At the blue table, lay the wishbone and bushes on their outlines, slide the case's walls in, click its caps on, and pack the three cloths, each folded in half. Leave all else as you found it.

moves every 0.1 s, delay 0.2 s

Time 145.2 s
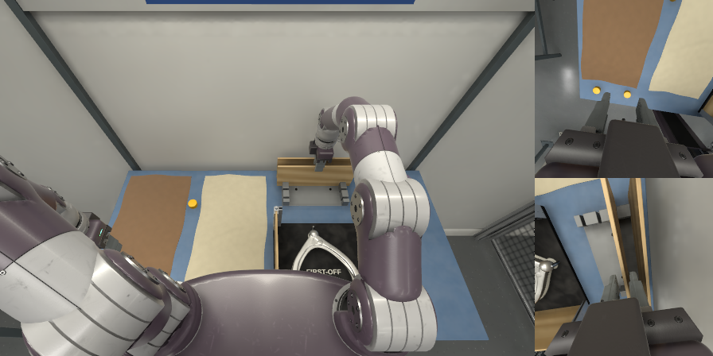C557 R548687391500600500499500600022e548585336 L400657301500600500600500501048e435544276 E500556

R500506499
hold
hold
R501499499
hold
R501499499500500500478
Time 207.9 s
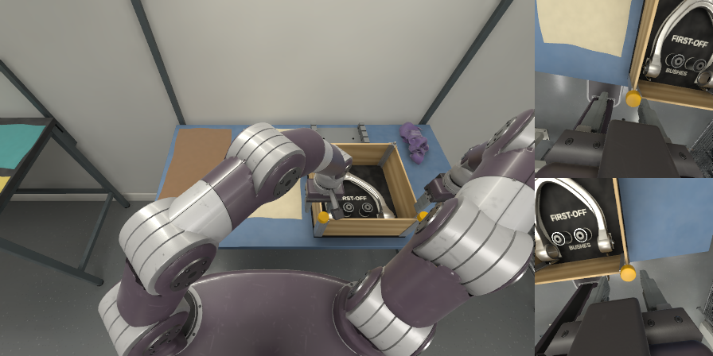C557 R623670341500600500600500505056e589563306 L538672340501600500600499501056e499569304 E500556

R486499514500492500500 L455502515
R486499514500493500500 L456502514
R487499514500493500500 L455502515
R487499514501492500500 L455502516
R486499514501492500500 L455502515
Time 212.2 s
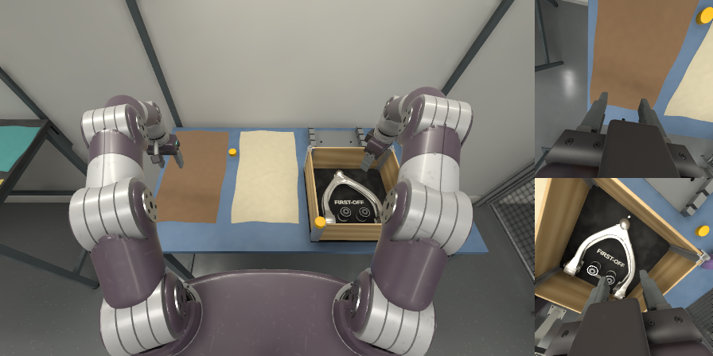C556 R589670384500600501571500571056e572575329 L418679385500600500600500501056e435582331 E500556

B547455500
B547454500
B546455500
B545456500
L500499498 B540461499
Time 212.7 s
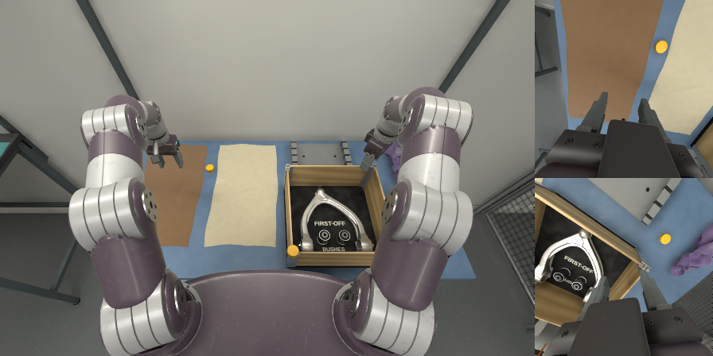C557 R588671383500600500571500571056e570575327 L417679384500600500600500501056e433582329 E500556

B534467500
B526475500
B518482500
B509490500
hold
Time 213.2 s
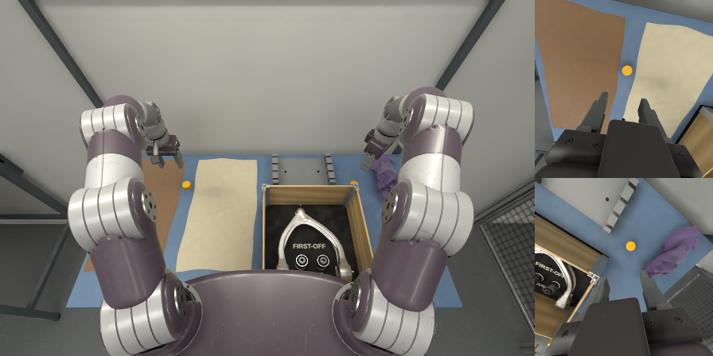C557 R587671382499600500571501571056e569574326 L416679383499600500600501501056e432581327 E500556

hold
hold
hold
hold
hold
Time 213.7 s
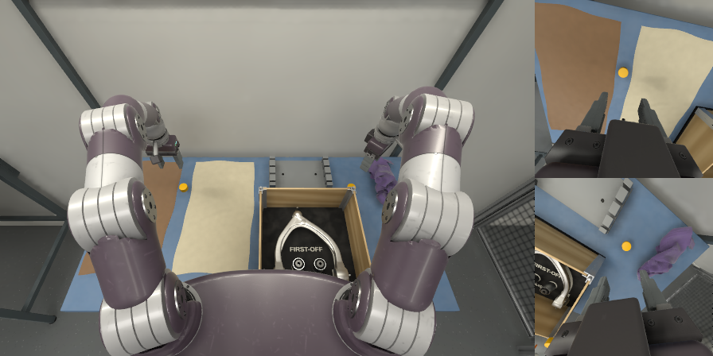C557 R588670383500600500571500571056e571574328 L417679384500600500600500501056e434581330 E500556

hold
hold
hold
hold
R500503500 L500503500
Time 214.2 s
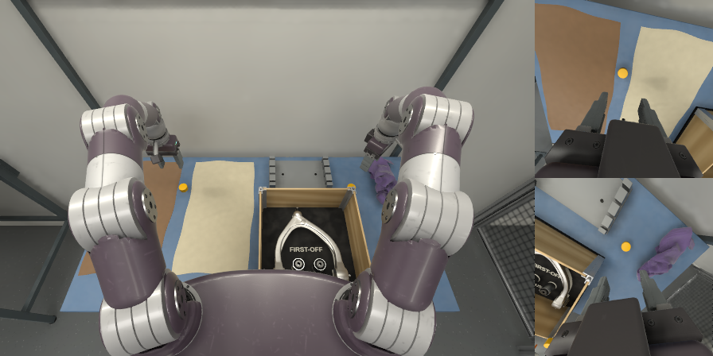C557 R588671383500600500571500571056e571574328 L417679384500600500600500501056e434581329 E500556

R499507502 L499507500
R498514505 L498514501
R498520507 L496520502
R497526507500499500500 L496526502
R497529507 L496528502
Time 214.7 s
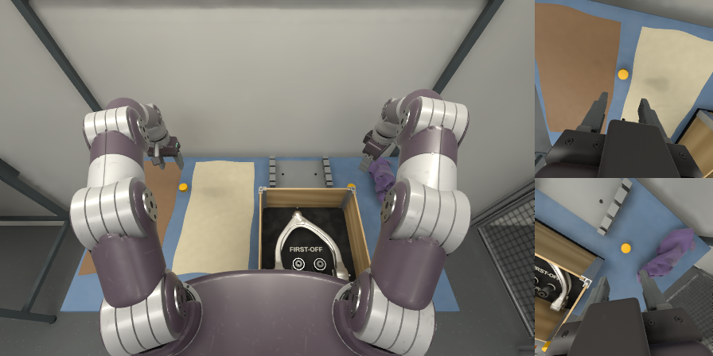C557 R588674384500600500571500571056e571577329 L416682385500600500600500501056e433584330 E500556

R498531505 L497527501
R499530503 L498524501
R500529500501500499500 L499522500
R500528499 L500521499
R500528499 L500520499
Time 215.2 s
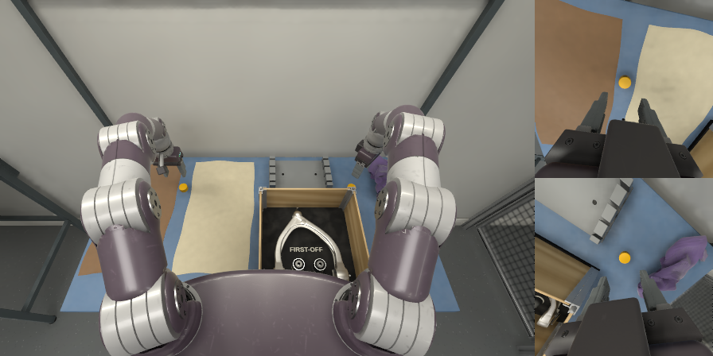C557 R587689387499600500570501571056e571591334 L415696386500600500600500501056e432596333 E500556

R500527499 L500520499
R500525498 L500518499
R500521499 L500515499
R500515499 L500510499
R500509498 L500506498
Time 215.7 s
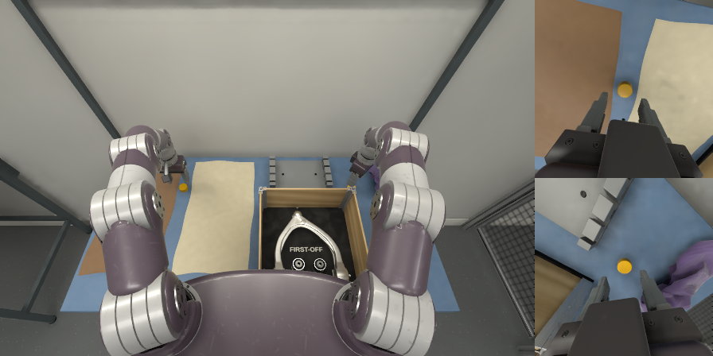C557 R587705388500600500570500572056e571603336 L415708386500600500600500501056e431606334 E500556

L500502499
hold
hold
hold
R500502500 L501501499
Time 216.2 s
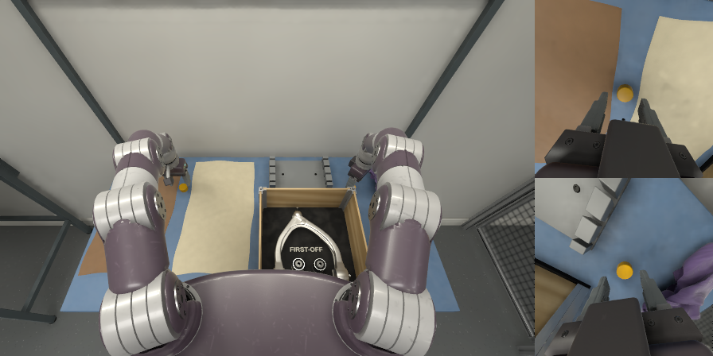C557 R587709387500600500570500571056e572607336 L415711386500600500600500501056e431609335 E500556

R500504500500500500497 L501504499500500499497
R500508500 L501508499
R500511500 L501510500500500500497
R500512499 L501511500
R501511499 L501511500
R501511499 L501512499
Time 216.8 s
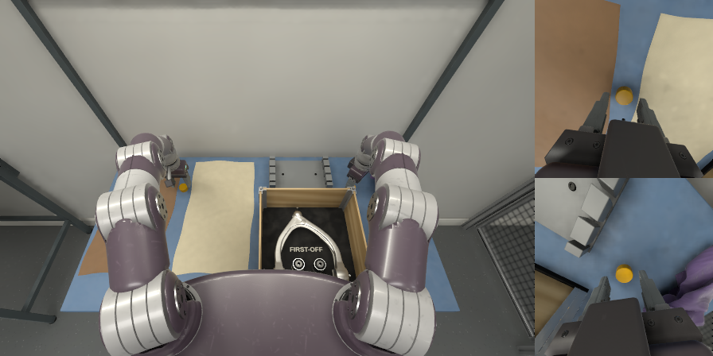C557 R587713388500600500570500571053e572611337 L415715386500600500600500501051e431613335 E500556

R500512499500500500497 L500512499
R499510499 L500509499
R500506500 L500506499
hold
R500500498
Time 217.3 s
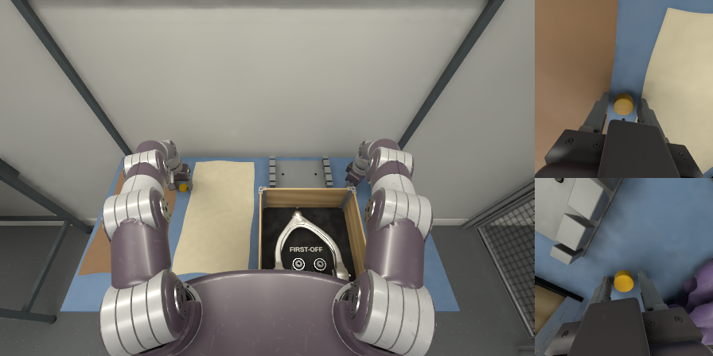C557 R587720388500600500570500571050e572618336 L415721386500600500600500501051e431620335 E500556

hold
hold
R500499499500500500460 L500501498500500500460
R500499499500500500460 L500501498500500500460
R500499499500500500467 L500501498500500500460
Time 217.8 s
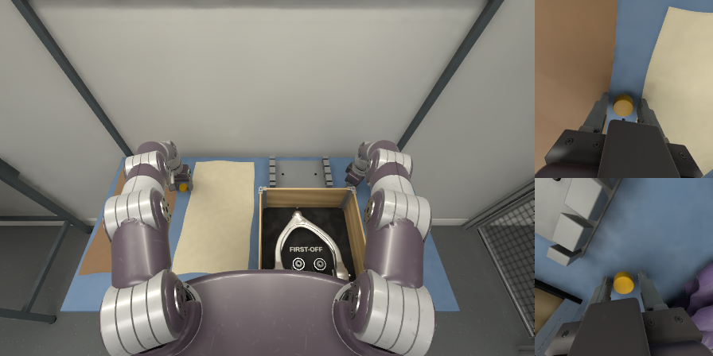C557 R587720388500600500570500571047e572619337 L415721387500600500600500501051e431620335 E500556

L500501498500500500490
L500501498500500500490
L500501498500500500490
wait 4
R499495499 L500498498
R499491499 L500493498
R500483499 L500485499
R500476499 L502477498499499500500
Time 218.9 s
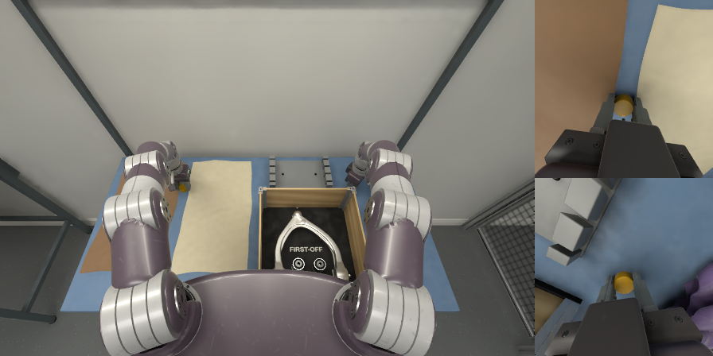C557 R587720388500600500570500571032e572618337 L415721387500600500600500501032e431620335 E500556

R500471498500501501500 L507471496
R500468498 L513469494
R500467498500502500500 L520468493
R500469497499503500500 L526469491
R500470497499504500500 L530469489
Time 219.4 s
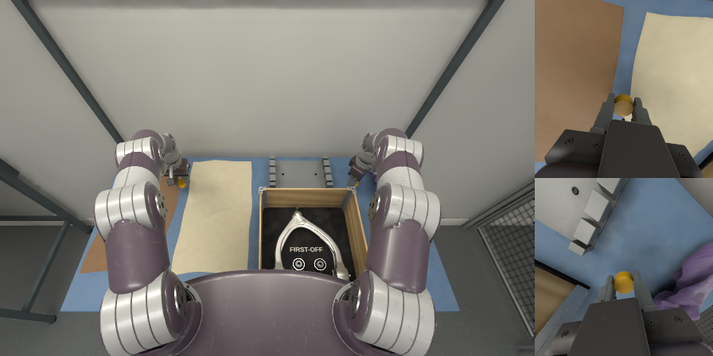C557 R587708388500600500571500571032e572606336 L418710386500600500600500502032e433607335 E500556

R500471497500504500500 L533470488
R500471497500504500500 L535470488
R500471497500504500500 L536470487
R500471497500504500500 L536470487
R500471497499504500500 L534471488
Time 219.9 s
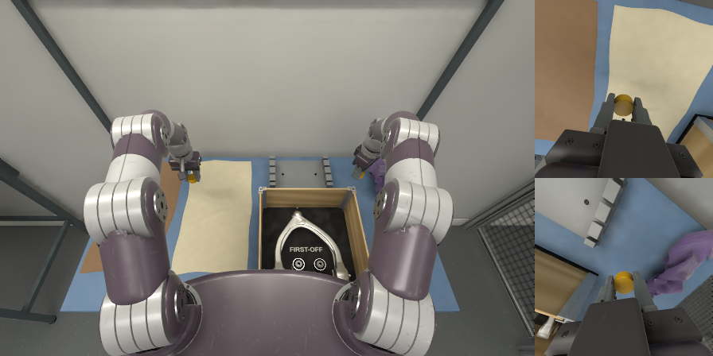C557 R587692387500600500575500566032e571592334 L433694381500600500600500502032e442588332 E500556

R500471497499505500500 L535471488
R498474495500506500500 L535473489
R496478493500507501500 L535477489
R494482490500509501500 L535481488
R492487486500512500500 L536486489
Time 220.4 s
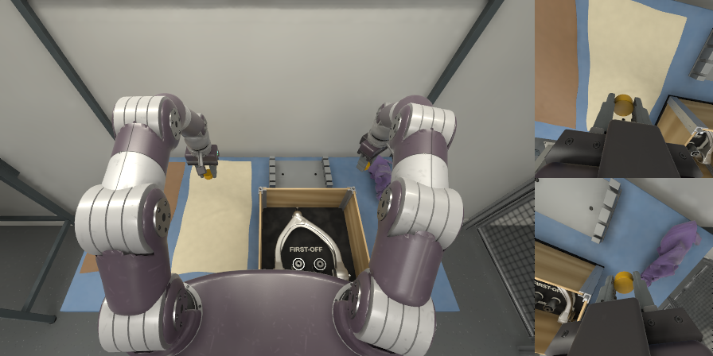C557 R587678386500600500581500559032e570581331 L452680375500600500600500502032e453573326 E500556

R490492483499515500500 L535491490
R488495481499517500500 L535495490
R488496480499517500500 L536496490
R488496479500517500500 L536497490
R487496480500517500500 L535497490
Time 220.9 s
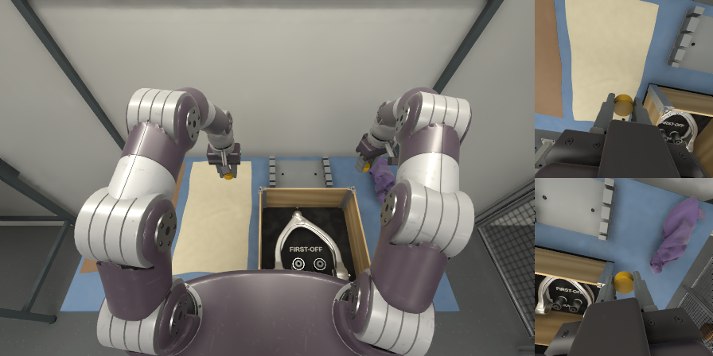C557 R582672379500600500592500538032e568572326 L471673370500600499600500502032e463567321 E500556

R488497481499516500500 L533497491
R489499483499514500500 L530498492
R491502486500511500500 L524502493
R493505489500508500500 L518506495
R496508492500505500500 L511509497
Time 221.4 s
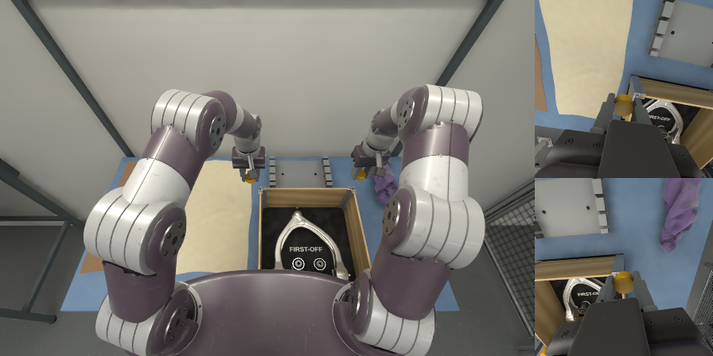C557 R577671369500600500600500509032e564565321 L489672366500600499600500502032e473566319 E500556

R498510496 L505510498
R499511497 L502510498
R499509497500500500500 L501509499
R499506497 L500506499501500500500
R499503498 L500504499
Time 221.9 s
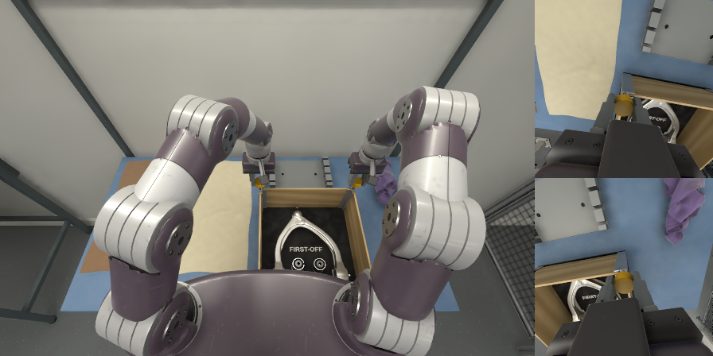C557 R575676366500600500600500501032e564566322 L495677365500600499600500502032e477570320 E500556

hold
hold
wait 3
L498499499
R498499499
L498499499
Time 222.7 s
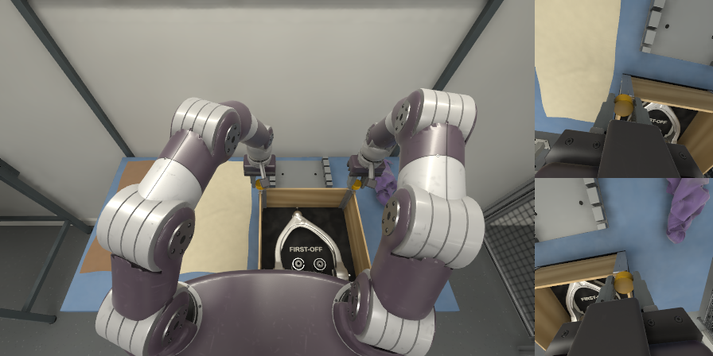C557 R575678366500600500600500501032e564567322 L495679365500600500600500502032e478571320 E500556

hold
hold
hold
R500500499 L500500498
R500501500 L500501498
R499502500 L499503498
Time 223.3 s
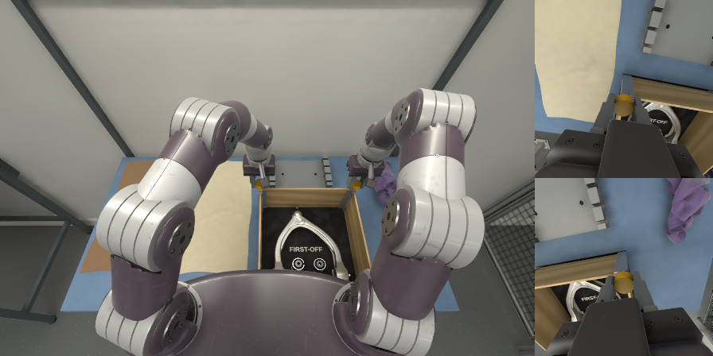C557 R575678366500600500600500501032e564567322 L495679365500600500600500502032e477571320 E500556

R499503499 L499503499
R499503499 L499503499
R499503499 L500503499
R499503498 L500503499
R499503498 L499503499
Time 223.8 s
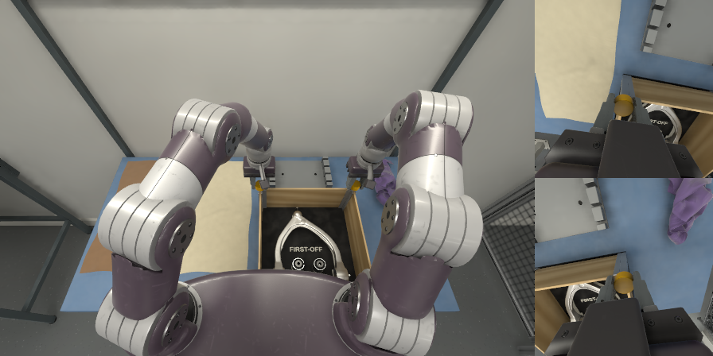C557 R575680366500600500600500501032e564569323 L495681364500600499600500502032e478572321 E500556

R499503499 L499503499
R499503500 L499504499
R499503499 L499503499
R499502499 L499502499
hold
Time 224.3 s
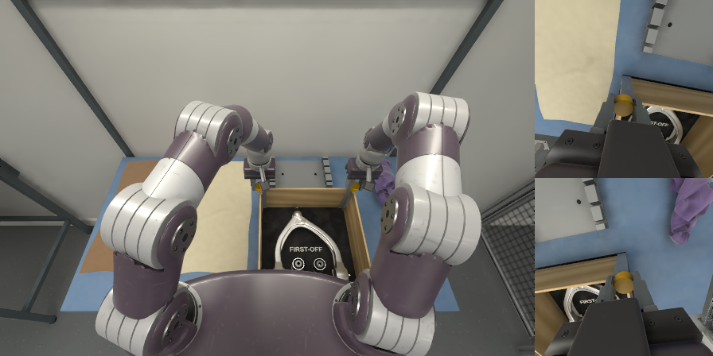C557 R575682366500600500600500501032e564570324 L495683365500600500600500502032e478574321 E500556

R499499499 L499499499
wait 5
L499500498
L499503498
L499506499
L499509499
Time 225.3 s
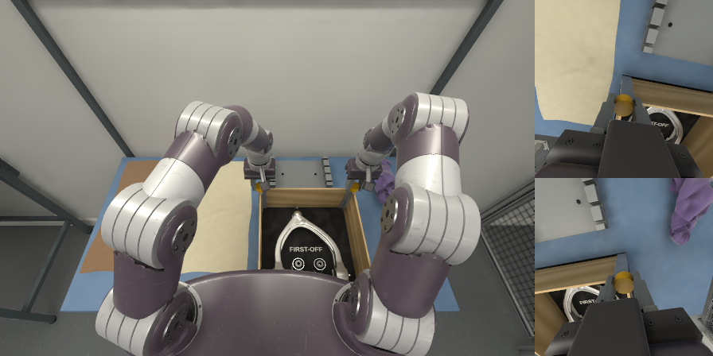C557 R575683366500600500600500501032e564571324 L495684365500600500600500502032e478574322 E500556

L499511499
L499512498
L498512498
L498512498
L498513498
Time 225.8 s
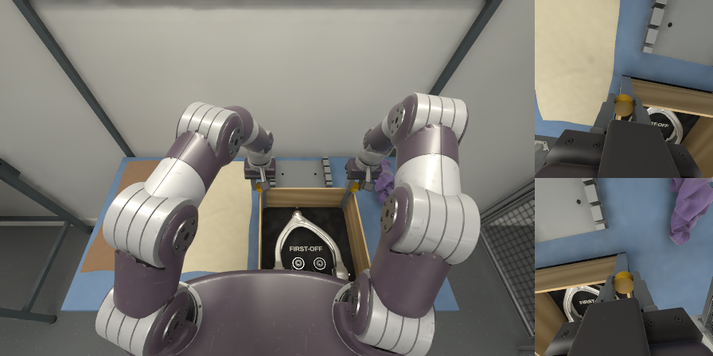C556 R575683367500600500600500501032e564571325 L496684366500600500600500502032e478575323 E500556

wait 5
R499500500
R499503499
R499506499
R499508499
R499511499
R499512499
R499512499
R499513499
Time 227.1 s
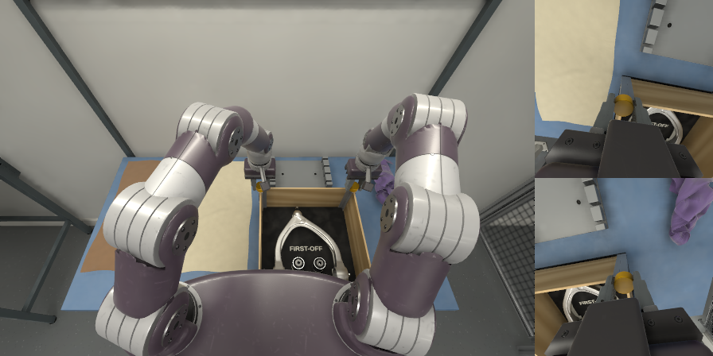C556 R575683367500600501600500501032e565571326 L496684366500600500600500502032e478575324 E500556

hold
hold
R499514499
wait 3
R499511499 L498510498
R499508499 L498507498
R499505499 L498504498
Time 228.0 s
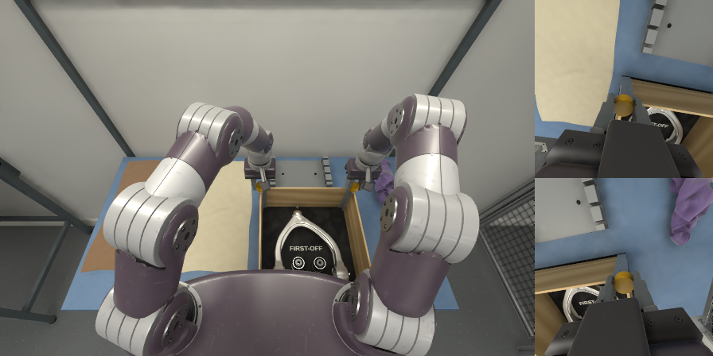C556 R575683368500600501600500501032e565572327 L496684367501600501600499502032e479575324 E500556

R499502499 L498502498
R499501499 L498501498
hold
hold
R499500499 L498500498
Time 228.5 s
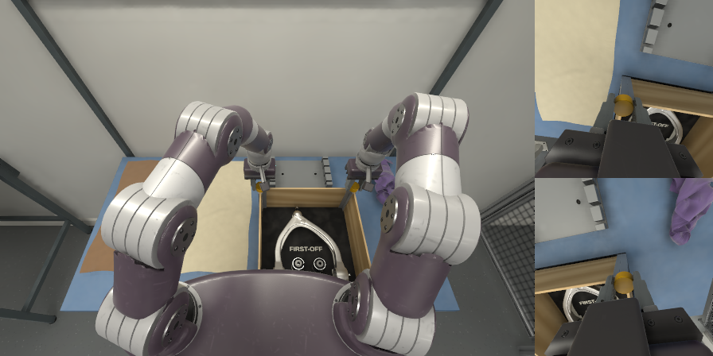C557 R575683366500600500600500501032e564571324 L495684365500600500600500502032e478574322 E500556

R499499499
R499498499 L498499498
hold
R499497499 L498498498
hold
hold
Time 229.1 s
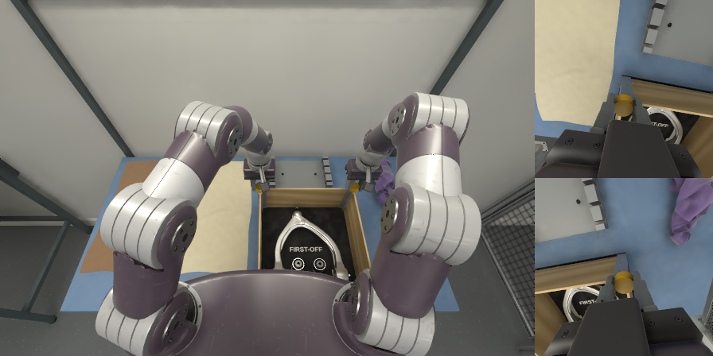C557 R574683366500600500600500501032e564570324 L495684364501600500600499502032e478574321 E500556

R499498498 L499499498500500500500
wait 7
R499499499500500500520 L499499499500500500520
hold
hold
hold
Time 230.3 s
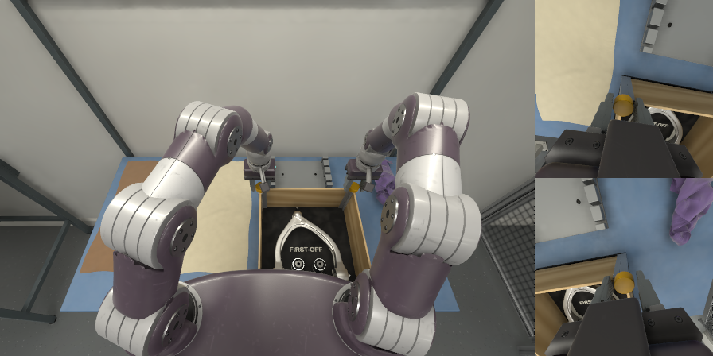C557 R575683366499600500600501501052e564570324 L496684364501600500600499502051e478574321 E500556

R499499499
hold
hold
L499499498
R499496499 L499496498
R500492500 L499492499
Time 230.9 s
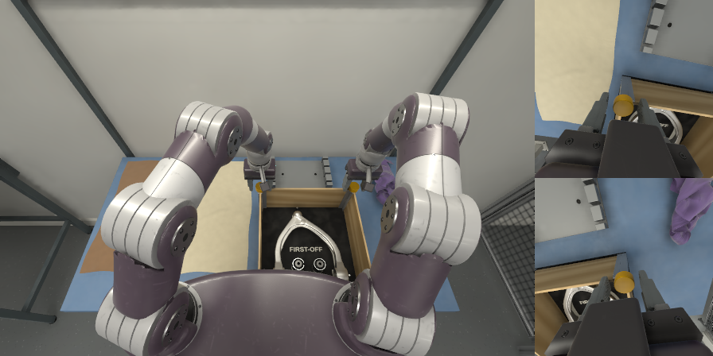C557 R575683366499600500600501501052e564570324 L496684365501600500600499502052e478574321 E500556

R499485500 L498486499499501501500
R498481499500501499500 L498481499
R495479498500503499500 L496480499500503500500
R491481499500506500500 L493482499500506500500
R485485499500509500500 L489487500500510500500
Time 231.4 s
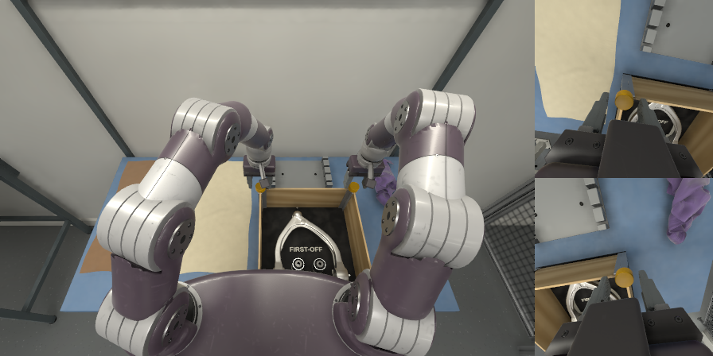C557 R574678366500600500600500501052e564567322 L495679364500600499600500501052e477570320 E500556

R480491499499512500500 L486493501500513500500
R476496499499515500500 L482498501500515500500
R474498499500517500500 L480501501500517500500
R473499498500517500500 L481502501500517500500
R472499498500518500500 L481501501500517500500
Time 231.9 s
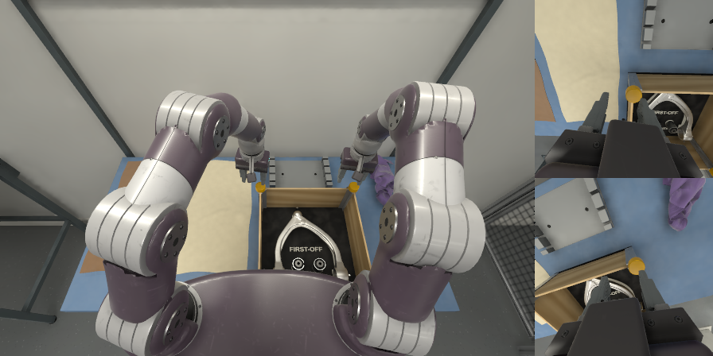C557 R566671366500600500598500482052e558562320 L489673365500600500598500482052e473566319 E500556

R472499498500518500500 L480501501500517500500
R473499499500517500500 L480502501500517500500
R473499499500517500500 L480502501500518500500
R473499499500517500500 L481502501500518500500
R473499498500518500500 L481501501500517500500
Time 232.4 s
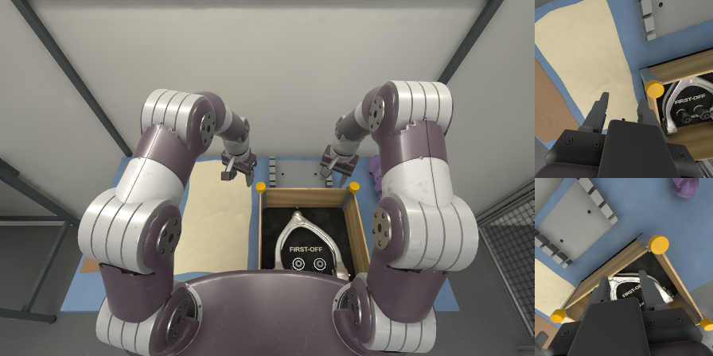C557 R552671365501600500588499452052e551562320 L479675366500600500588500452052e468566320 E500556

R473499498500518500500 L481502501500517500500
R473500499501517501500 L481502501500517500500
R473500499501517501500 L481502501500517501500
R473499499500517500500 L481501501500518501500
R473499499500518500500 L481501501500518500500
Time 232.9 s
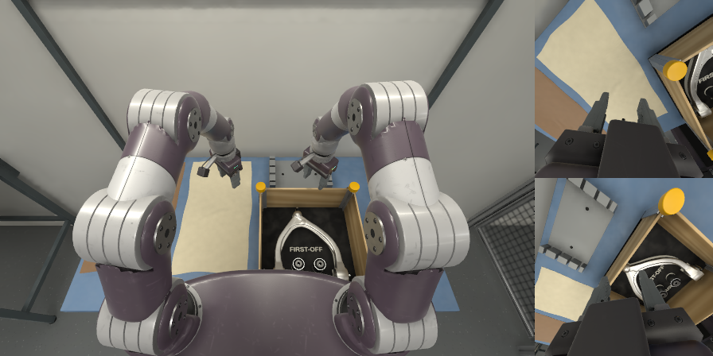C557 R538671365501600500568499426052e543562320 L469676367500600499568499426052e463567321 E500556

R474499498500517500500 L481501501500517500500
R474499498500517500500 L481502501500517500500
R474499499500517500500 L481502501500517500500
R473500499500518501500 L481501501500517500500
R473500499500518501500 L481501500500517500500
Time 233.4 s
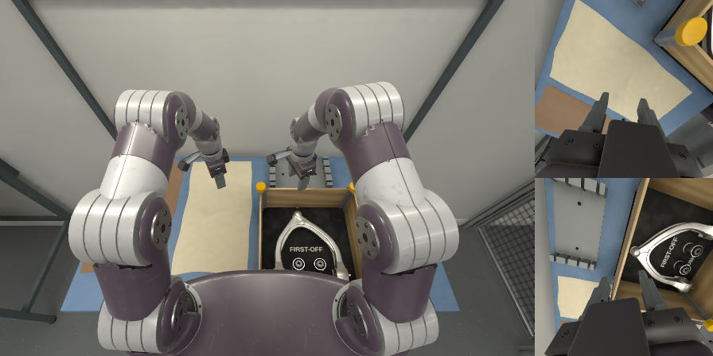C557 R524671364501600500541499409052e535563319 L459677368500600499541499409052e457568322 E500556

R474499498501517500500 L482502500500517500500
R476499498501515500500 L484502501501516500500
R480499499500513500500 L486501501501514500500
R486499499500510500500 L490500500500509501500
R492500499500506501500 L494499500500505501500
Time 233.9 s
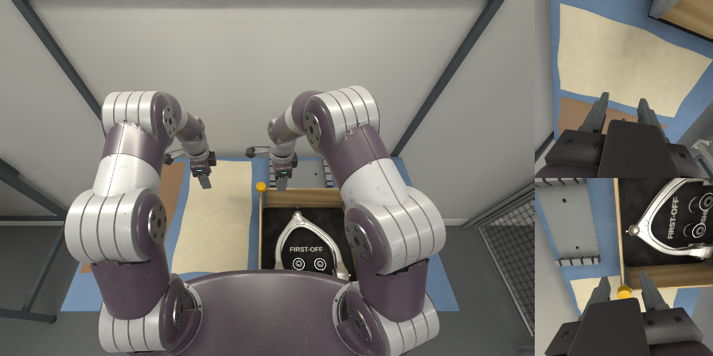C557 R510671364501600500511500401052e527564319 L449679369500600499511499401052e452569323 E500556

R497499499 L498499499500503500500
R500499499
R501499499500500500500 L501499499
hold
hold
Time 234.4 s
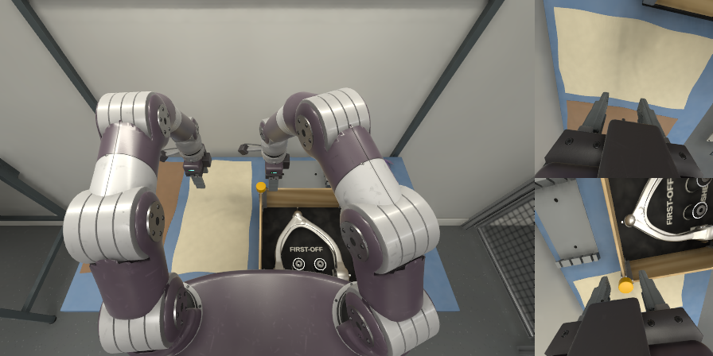C557 R505671364500600500501500400052e525565319 L446679369500600499500499400052e450569323 E500556

hold
hold
L502499499
R502499498
L502499499
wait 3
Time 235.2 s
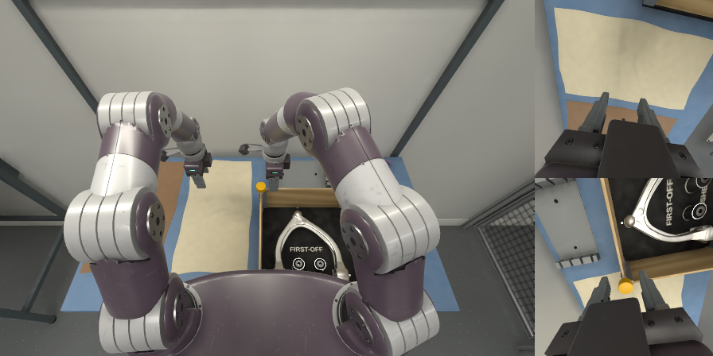C557 R506671364500600499501499400052e525565319 L447679370500600499500499400052e450569323 E500556

R500497499 L500497498
R501491499e500492501 L500490498e500492500
R501482499e500484501 L501481499e500484500
R501476499e500479500 L501475500e501478500
R500475499e500478499 L501475499e500478500
R500476499e500478500 L500476499e500478500
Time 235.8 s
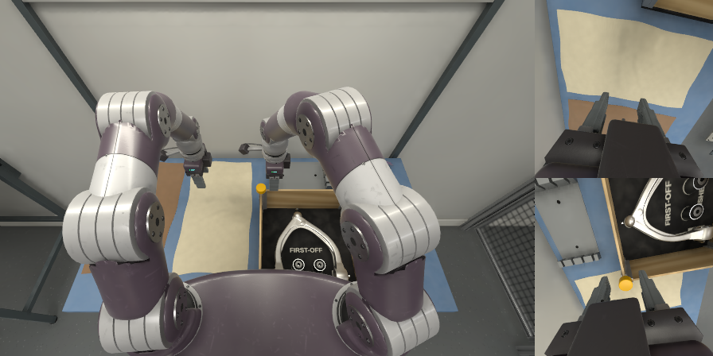C557 R506671364500600499501499400052e525565318 L447678369500600499500499400052e450569323 E500556

R501480499e500481502 L500480499e500481501
R501486499e499485503 L501486499e500485503
L501494499
hold
hold
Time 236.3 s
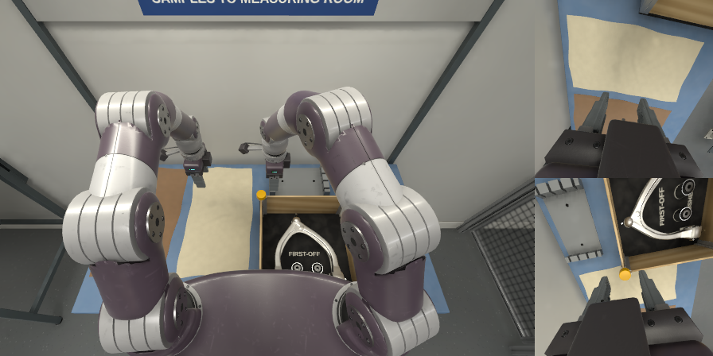C557 R506671364500600499501499400052e525565319 L447678370500600499500499400052e450569323 E500556

hold
hold
B498502500
B492511500
B483524500
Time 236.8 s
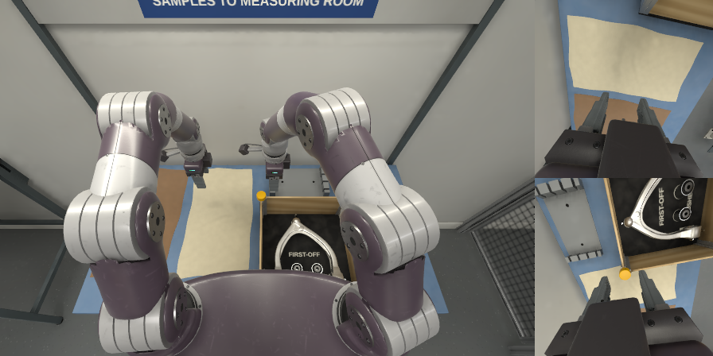C557 R506671364500600499501499400052e525565319 L447679369500600499500499400052e450569323 E500556

B476534500
B474537500
B478532500
B486520500
hold
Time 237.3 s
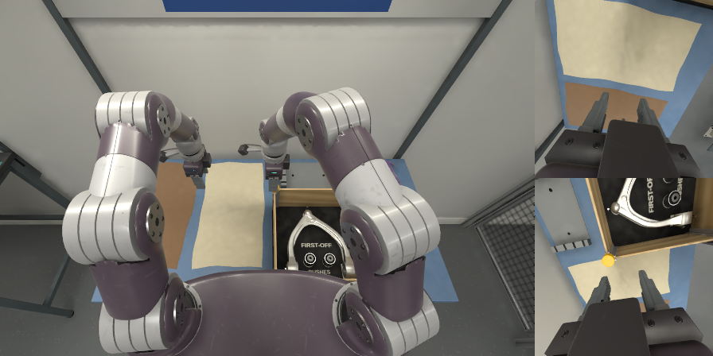C557 R506671364500600500501500400052e528565320 L447678369500600500500500400052e453569325 E500556

hold
hold
hold
hold
hold
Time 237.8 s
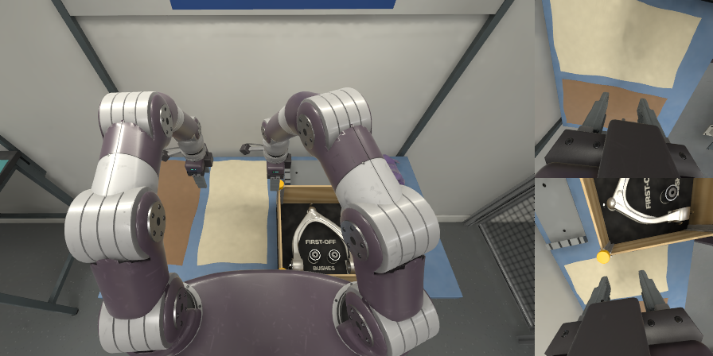C557 R505672364500600499501499400052e523565318 L446679369499600499500499400052e449569322 E500556

hold
hold
hold
hold
R498501500 L500501499
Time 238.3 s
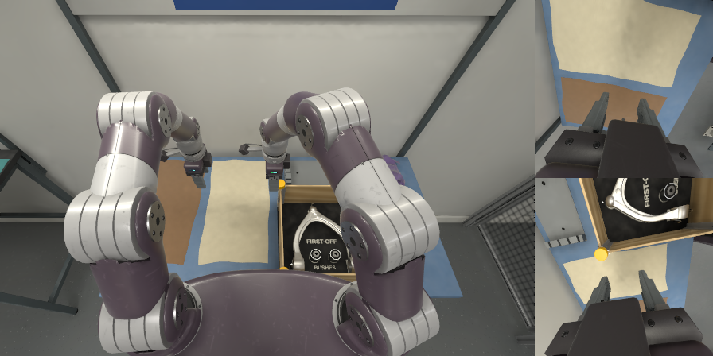C557 R506671364500600499501499400052e525565319 L447679370500600499500499400052e450569323 E500556

R494503502 L499504499
R490507506 L500510502
R487511510 L500515504
R482515514 L501519506
R480518515 L500521506
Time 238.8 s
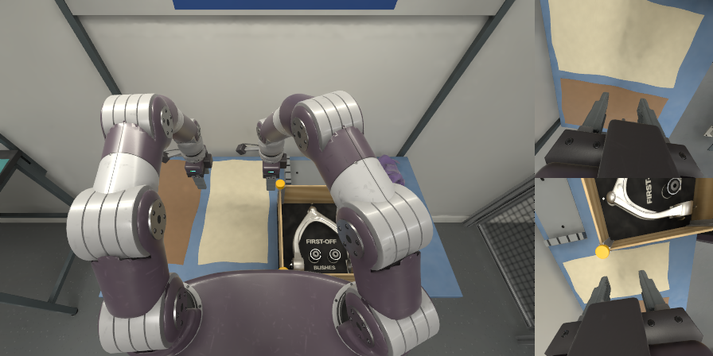C557 R503674367500600499501499400052e524568321 L447682371500600499500499400052e450571325 E500556

R481520514 L500522505501499500500
R483522512 L500522504
R488524509 L501521503
R492527506501500501500 L501521502
R497529503 L501521500
